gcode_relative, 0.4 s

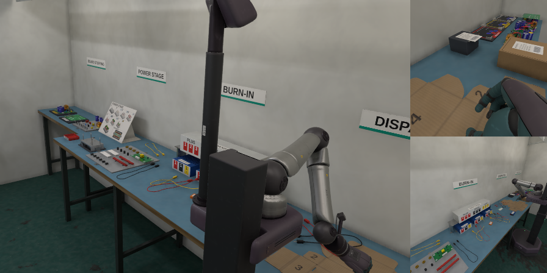R 399 -211 102, 56 12 -82, 21 -98 0, 16, tips 15 25 124, 15 68 125, 6 43 74, -10 40 66, -21 39 60. Base. Camera -736 -538 887, 66 69 -29, 74 -68 5

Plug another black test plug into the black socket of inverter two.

G91 G1 X33.8 Y56.6 Z0.4 A0.1 B-0.1 C24.9 S15.4
